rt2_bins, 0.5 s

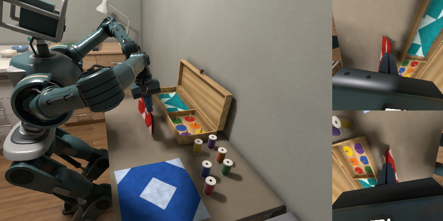R 409 -174 946, 18 0 -98, -98 -2 -18, 2. L 403 15 946, 19 0 -98, 98 1 19, 2. Base. Camera 249 -860 1354, 28 82 -51, 95 -29 5

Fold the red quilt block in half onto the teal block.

0 147 179 128 129 114 128 253 146 178 128 128 113 128 252 128 128 128
